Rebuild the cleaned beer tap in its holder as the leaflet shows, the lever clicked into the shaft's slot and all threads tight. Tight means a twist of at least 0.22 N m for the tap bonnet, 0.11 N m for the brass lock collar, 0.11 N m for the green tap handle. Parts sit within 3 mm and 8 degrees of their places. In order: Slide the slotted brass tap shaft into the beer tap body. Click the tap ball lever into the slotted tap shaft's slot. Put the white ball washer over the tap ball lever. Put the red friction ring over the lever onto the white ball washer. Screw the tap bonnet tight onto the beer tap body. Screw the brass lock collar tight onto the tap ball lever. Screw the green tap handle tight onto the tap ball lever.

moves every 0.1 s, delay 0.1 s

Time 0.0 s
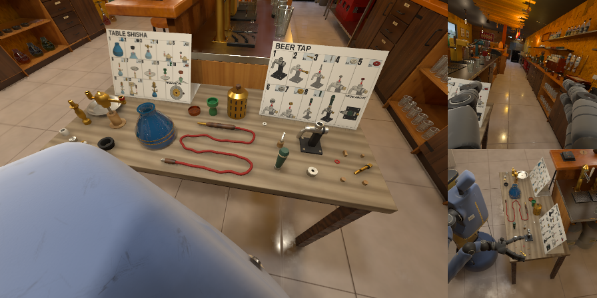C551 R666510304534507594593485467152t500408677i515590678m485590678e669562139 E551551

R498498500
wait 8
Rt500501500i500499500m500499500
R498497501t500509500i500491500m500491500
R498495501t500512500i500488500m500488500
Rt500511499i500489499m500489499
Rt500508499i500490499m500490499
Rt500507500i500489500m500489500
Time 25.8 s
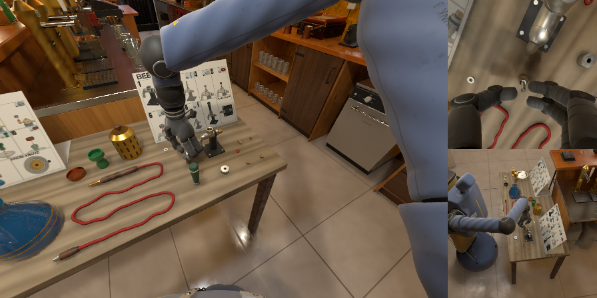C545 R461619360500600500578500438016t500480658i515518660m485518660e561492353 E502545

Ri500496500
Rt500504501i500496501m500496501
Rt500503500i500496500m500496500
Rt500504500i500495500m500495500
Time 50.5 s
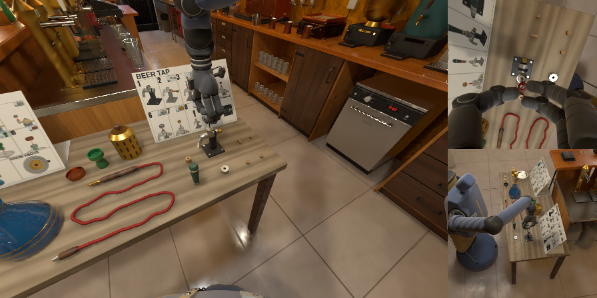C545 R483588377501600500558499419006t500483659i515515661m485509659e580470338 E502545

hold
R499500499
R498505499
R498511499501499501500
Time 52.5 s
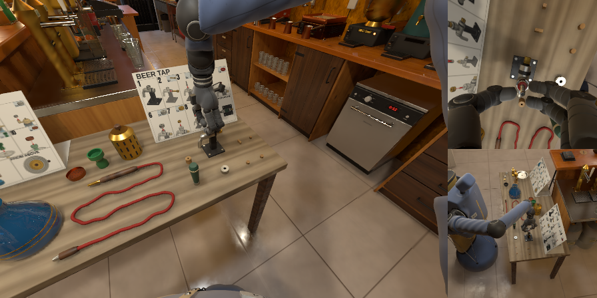C545 R482600377499600500559501419019t500478659i515520660m485519660e580478344 E502545

hold
Rm500501500
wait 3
R499489499t500496500i500504500m500504500
R500477498t500488500i500512500m500512500e501487492
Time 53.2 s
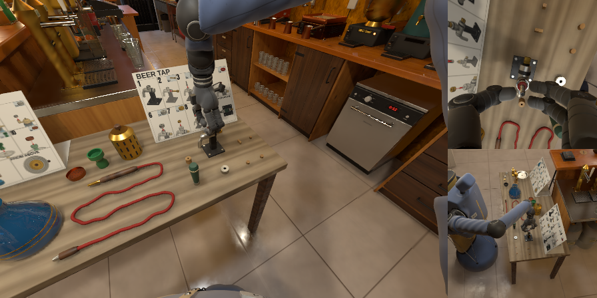C545 R483599377500600500559501419021t500477659i515521661m485521660e581478343 E502545

R504466491500497500500m500512500e507479485
R510463479500491500500
R520472464500482500500
R528489452499472499500
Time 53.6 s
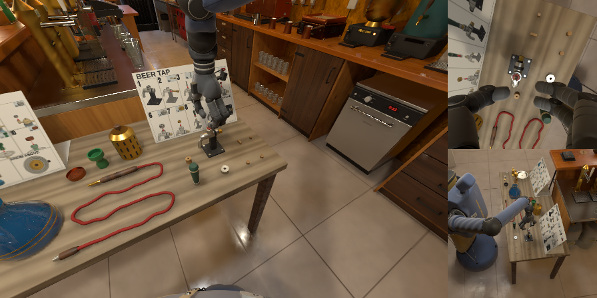C545 R487586369499600501569501428043t500466659i515532661m485532660e588468335 E502545

R529512451499462499500e529495487
R524531458499456499500e522504496
R516548470499455499500e511516508
R509556480499459499500e501525518
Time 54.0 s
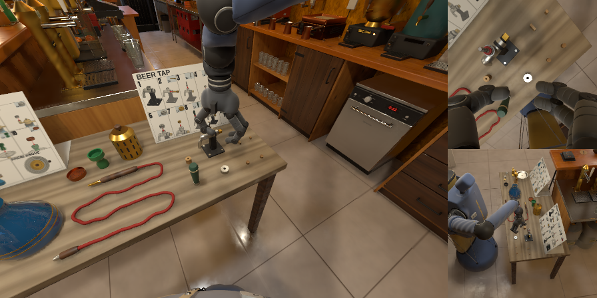C545 R497597353500600501598501478044t500466659i515532661m485533660e596469333 E502545

R505554488499470500500e497527521
R502547493499480500500e496526520
R501535496500489500500e496522516
R500522498500494500500e498516511
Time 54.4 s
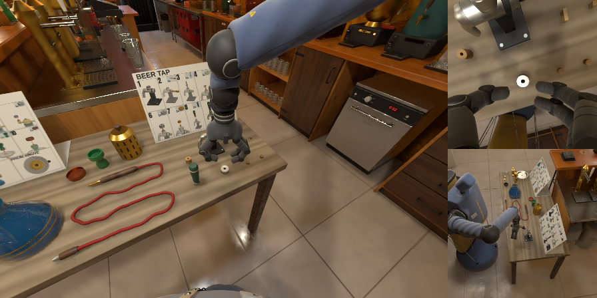C545 R499618349500600500599500512044t500466659i515532661m485533660e593479340 E502545

R499509499e501508505
Re502504502
hold
hold
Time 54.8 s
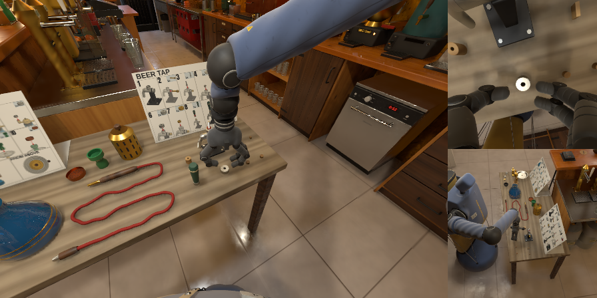C545 R499620349500600500599500514044t500466659i515532661m485533660e593480342 E502545

R500508500
R500516500
R500520500
R500519499
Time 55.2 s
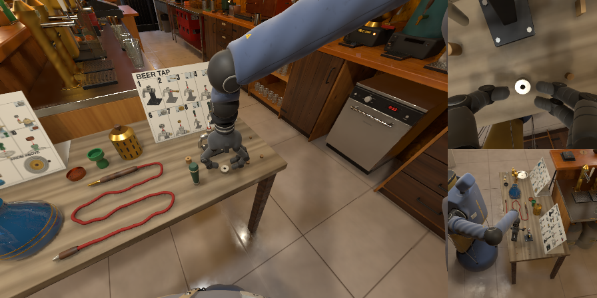C545 R499626349500600499599500514044t500466659i515532661m485533660e592485344 E502545

R500516499
R499511498t500501500i500495500m500496500e499508505
R499505499t500502500m500495500e499503502
Rt500504500i500494500m500495500
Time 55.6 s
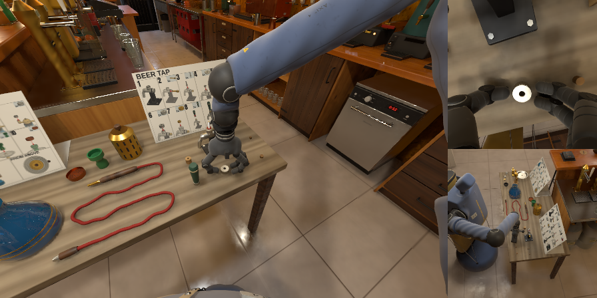C545 R499631349500600500599500514040t500467659i515529660m485530660e591488346 E502545

Rt500506500i500494500m500495500
R499500499i500495500m500495500
Rt500504500i500494500m500495500
Rt500503500i500495500m500495500
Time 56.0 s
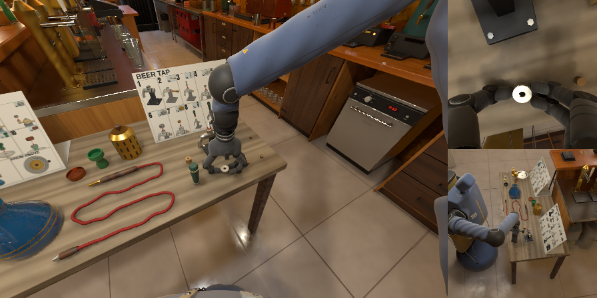C545 R499631349500600500599500513029t500472659i515523660m485524660e591488347 E502545

Rt500503500i500498500m500495500
Rt500498500i500500499m500495500
Rt500498499m500495500
Rt500501500i500499500m500499500
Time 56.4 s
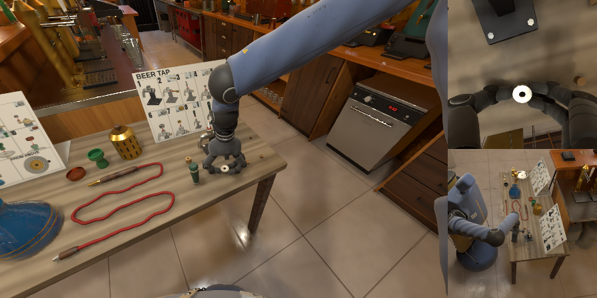C545 R499631349500600500599500513026t500472659i515522660m485519660e591488347 E502545

Rt500505498i500497499m500499499
Rt500508497i500495498m500498498
R499499500t500508497i500494498m500496498
R499495500
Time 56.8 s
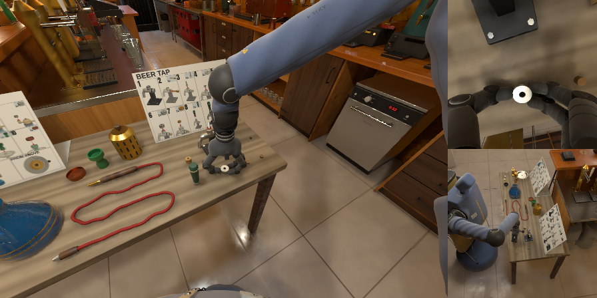C545 R499632349500600500599500513024t500474658i515522660m485519660e591488347 E502545

R499490499t500507498i500493498m500494498
R500482499500499500500i500492497
R499475499500498500500m500494497
R498464500500494500500i500492496e508477484
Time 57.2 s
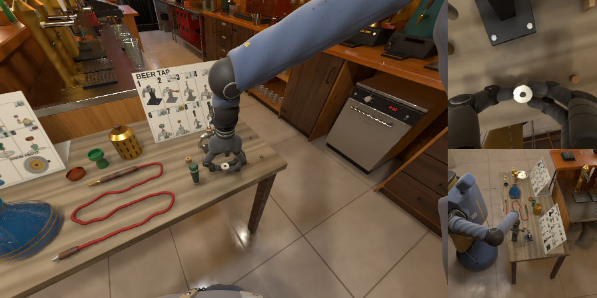C545 R499625349500600500599500515023t500475658i515522661m485519660e592484344 E502545

R498454502500489500500e508470479
R497444505500482500500e508465474
R495440508500474500500e505464472
R491441515500467499500
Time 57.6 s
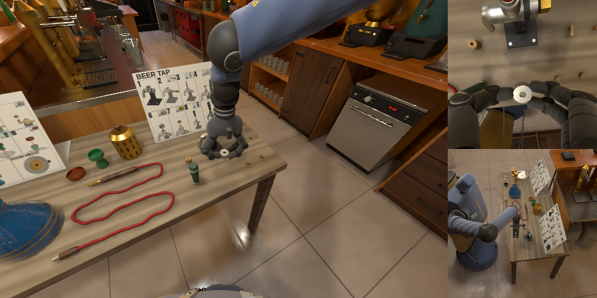C545 R498604351499600500592501539023t500475658i515522661m485519660e595469333 E502545

R486446523500464499500
R479461535500466499500
R475478544500471499500e469489501
R476490545500479500500e467496507
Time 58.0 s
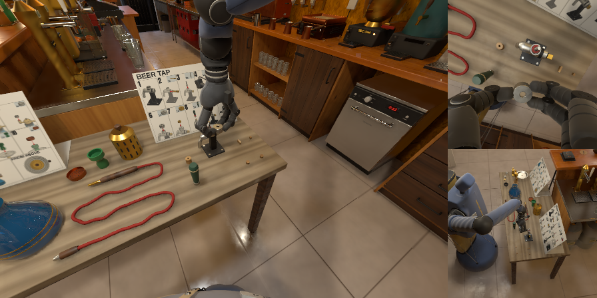C545 R491587365500600500564500577023t500475658i515522661m485519660e587460329 E502545

R479496539500486500500e471501509
R485499527500492500500e479504508
R490500517501496500500
R495499508
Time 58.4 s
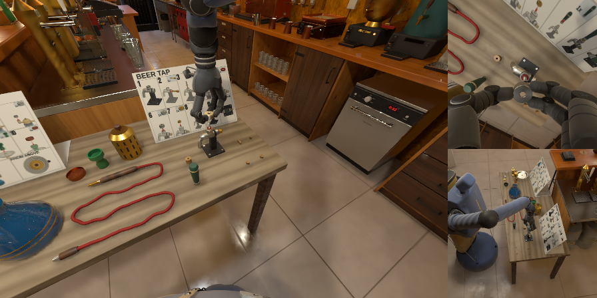C545 R485586378500600499552501585023t500475658i515522661m485519660e577460331 E502545

hold
hold
hold
R499505499
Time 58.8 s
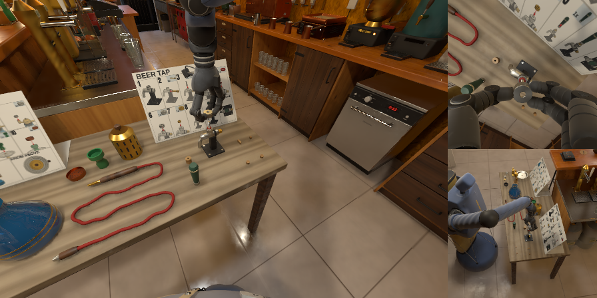C545 R484586379499600500552500586023t500475658i515522661m485519660e577460331 E502545

R499512498501500500500
R499514498
R500512498
R500509498
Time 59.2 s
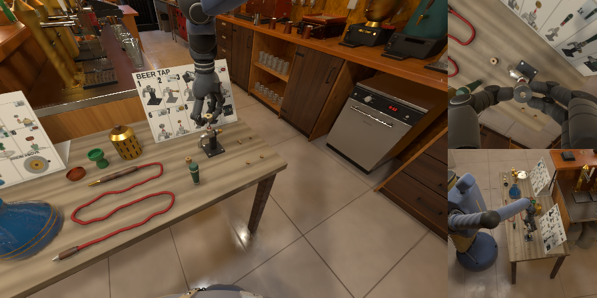C545 R485592378500600500552500586023t500475658i515522661m485519660e577463333 E502545

R499507499
R499508499
R499510499
R499513499
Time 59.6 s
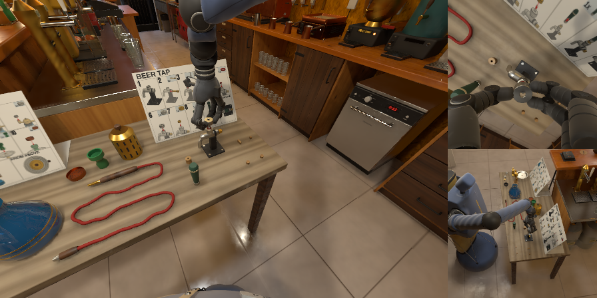C545 R485596378500600501552500586023t500475658i515522661m485519660e577465335 E502545

R499513499
R499513499
R499510499t500506499i500491495m500494497
R499506499
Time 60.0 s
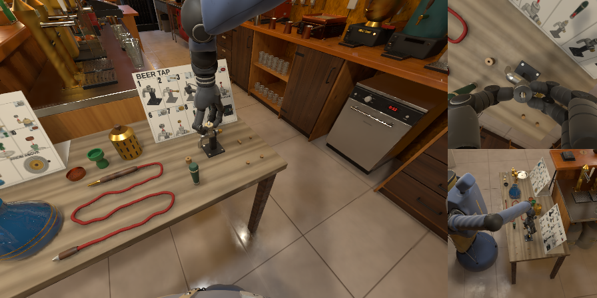C545 R485602378500600501552500585023t500475658i515522661m485519660e576468338 E502545

hold
hold
R498501498500513500500
R498501498500527500500
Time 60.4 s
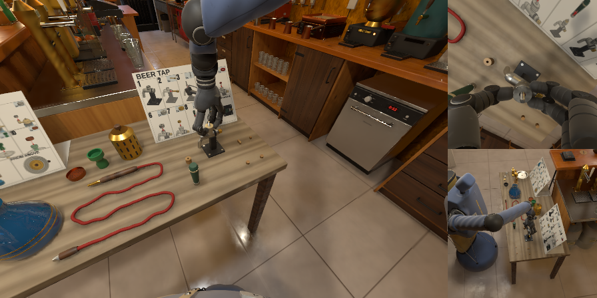C545 R485602378500600501557499582023t500475659i515522660m485519660e577469338 E502545

R498501498500540500500e504513508
R498501498500547500500
R498501499500550500500
R498501499500551500500
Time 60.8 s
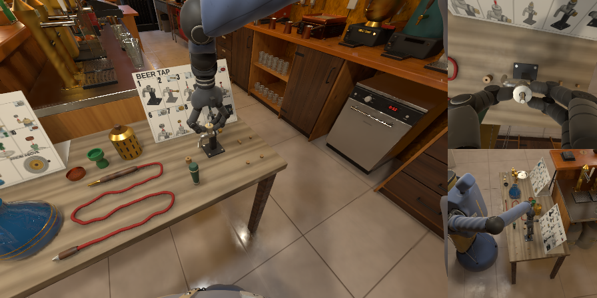C545 R485602378500600501594500533023t500475659i515521660m485519660e579474341 E502545

R498500499500552500500e505516510
R498500499500552500500
R498500500500551500500
R498500500500551500500e506517509
